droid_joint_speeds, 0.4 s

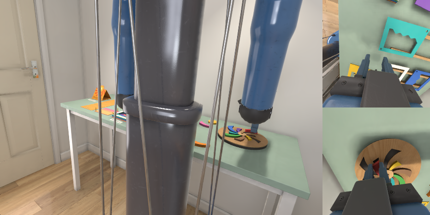R joints 11 6 99 0 -105 85, 467 -293 53, 0 0 -100, -99 12 0, 19. L joints 0 -6 116 0 -110 84, 389 215 69, 0 0 -100, 99 -11 0, 37. Torso joints 721. Base. Camera -483 -134 379, 90 34 -28, 37 -93 6

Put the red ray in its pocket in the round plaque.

[0.00, -0.01, -0.09, 0.00, 0.10, 0.00, 0.83, 0.00, 0.00, 0.00, 0.00, 0.00, 0.00, 0.60, 0.000, 0.000, 0.000, 0.000]
